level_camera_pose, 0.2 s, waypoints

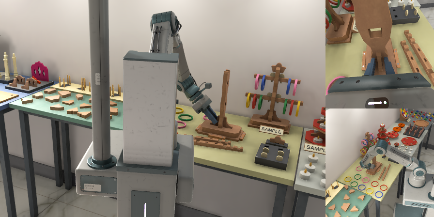R 270 632 1524, 67 68 -29, -40 0 -92, 25. Base. Camera 692, 1 36 93, 100 -4 0
R567658631567568471460500408025 B500500500

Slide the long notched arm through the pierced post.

R556651628567568471460500408031
